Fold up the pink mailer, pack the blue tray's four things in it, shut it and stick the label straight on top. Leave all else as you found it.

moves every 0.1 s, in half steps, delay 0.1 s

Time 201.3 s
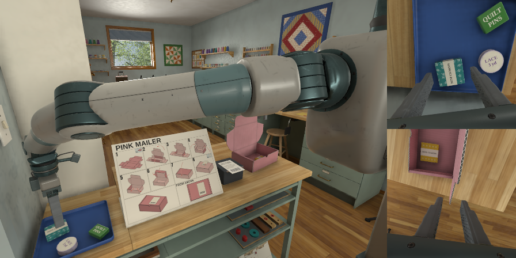C517 R607584548502600498441502581036e678526504 L383627384499600498566500425076e449524342

hold
hold
hold
L504520500500498500503
L505540498498496499500
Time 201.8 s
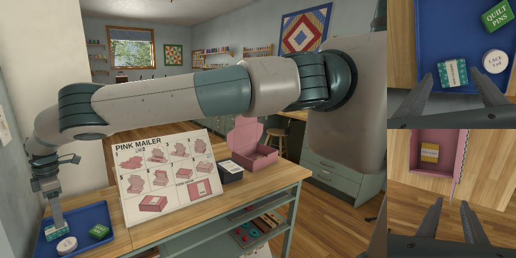C517 R607584548502600498441502581036e678526504 L382628385498600499566500425078e449525343

L505554498
L505556498499496502500
L504540497
hold
hold
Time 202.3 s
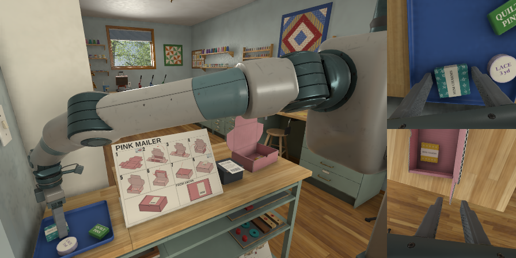C517 R607584548502600498441502581036e678526504 L383638384498600498568500426079e449530347

hold
hold
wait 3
L506496501
hold
hold
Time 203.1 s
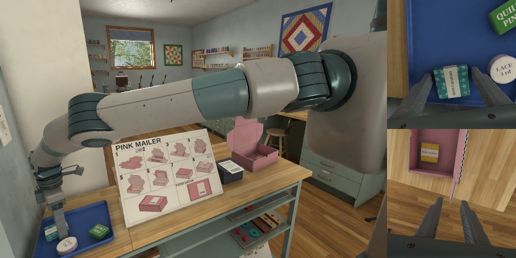C517 R607584548502600498441502581036e678526504 L383638385498600498568500426079e449530347

hold
hold
L503496499500500500497
hold
hold
L503496499500500500497
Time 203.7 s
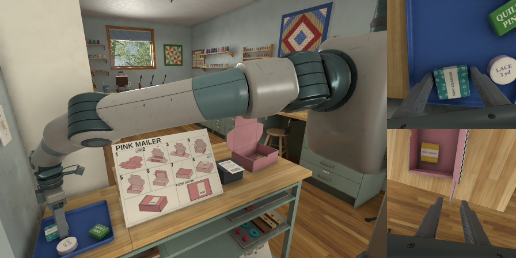C517 R607584548502600498441502581036e678526504 L383638385498600498568500426076e449530347

hold
L503496499500500500497
hold
L503496499500500500497
hold
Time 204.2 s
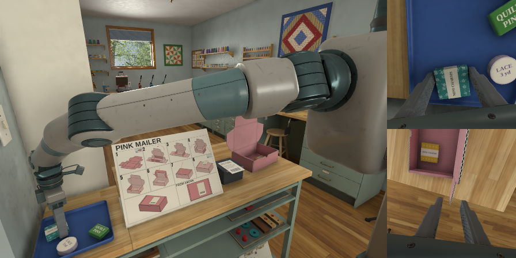C517 R607584548502600498441502581036e678526504 L383638385498600498568500426067e449530347

L504496500500500500497
hold
L503496499500500500497
hold
L503496499500500500497
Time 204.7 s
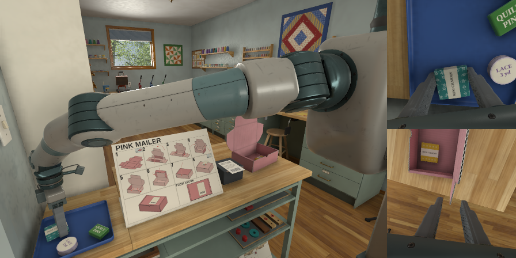C517 R607584548502600498441502581036e678526504 L383638385498600498568500426062e449530348

hold
L503496499500500500497
hold
L504498497502500501497
hold
L504496497500500500497
L503484499
L503462499
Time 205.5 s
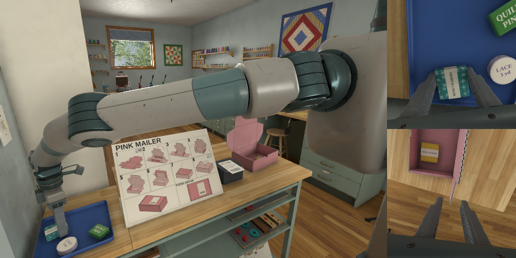C517 R607584548502600498441502581036e678526504 L383638385498600498568500426060e449530347

L506430496
L512402488502500501497
L528384476502496501500
L546380460502492501500
L573390460502488501500
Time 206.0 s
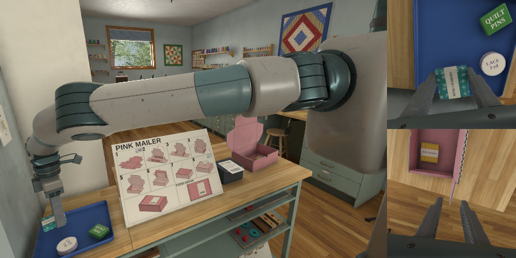C517 R607584548502600498441502581036e678526504 L385623383498600498568500427060e450520333

L601408472500484500500
L625428495503480499500
L639446513503476499500
L646458525504474497500
L647464532504474497500
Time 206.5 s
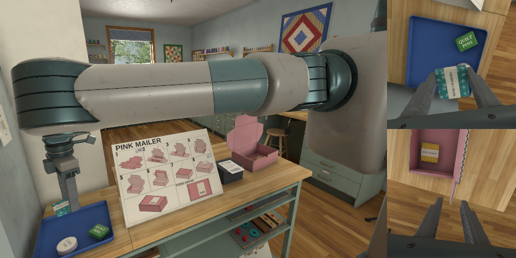C517 R607584548502600498441502581036e678526504 L406607380497600499577502436060e456513313

L648468535502472496500e512496470
L649470538502472496500e506500483
L648474544504470497500e500502496
L647478550504470497500e494502508
L644482556504468497500e489504526
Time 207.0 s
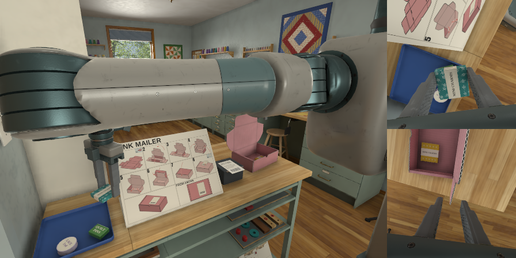C517 R607584548502600498441502581036e678526504 L435601388497600501588503452060e458512308

L643486562504468497500e481510544
L641488567504466497500
L638492573504466497500
L635494573504466497500
L635496573504466497500
